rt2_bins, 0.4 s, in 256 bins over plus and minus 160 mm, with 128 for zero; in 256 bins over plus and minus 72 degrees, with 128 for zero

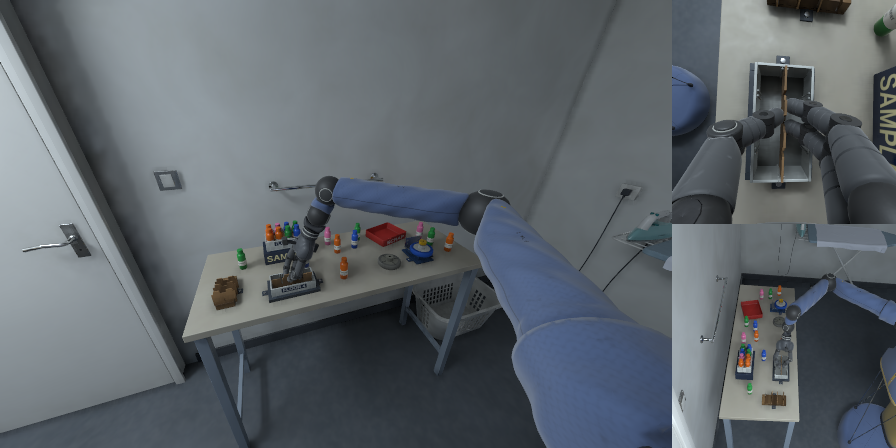R 828 -94 59, 8 42 -90, 100 -3 7, 0, tips 0 -10 176, 15 10 178, -15 10 177. Base. Head -19 26. Camera 144 -36 600, 85 -29 -44, -33 -94 0

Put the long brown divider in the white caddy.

0 128 128 128 128 128 128 248 128 118 131 128 137 130 128 137 131 128 128 128 128 128
